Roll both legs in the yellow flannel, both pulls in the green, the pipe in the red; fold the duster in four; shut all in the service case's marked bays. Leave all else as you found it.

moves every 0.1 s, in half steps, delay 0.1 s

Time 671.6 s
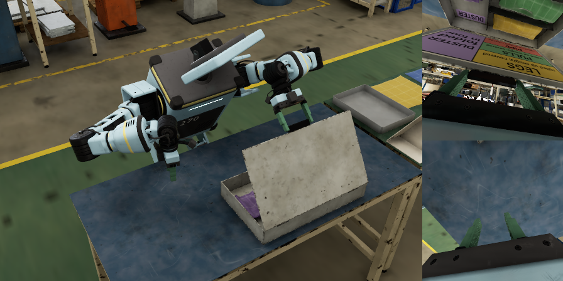C537 R461775556500600500530500405051e386740558 L579732574538566435586502551100e603713668

L476544540515498505500
L476546540515498505500
L477546538515498505500
L477548536515498505500e503502503
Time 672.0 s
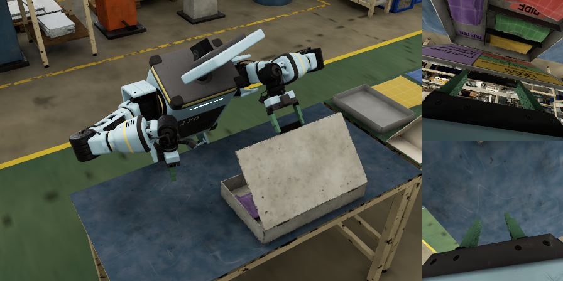C537 R461775556500600500530500405051e386740558 L573742585533574442586501551100e606716671

L480546530514498504500
L482540527512498503500
L486536522510498502500
L487532518510498502500
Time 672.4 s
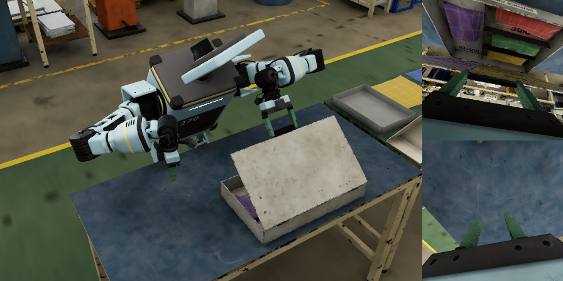C537 R461775556500600500530500405051e386740558 L569751591530579447586501551100e607718673

L489528515508498501500
L491522511506498501500
L496512505506498501500
hold
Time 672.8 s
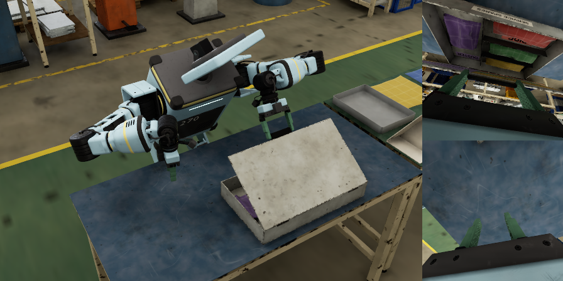C537 R461775556500600500530500405051e386740558 L567756594529581449586501551100e608719673

L499500497
hold
L498502499
L497508503504498500500
L496518509506498501500
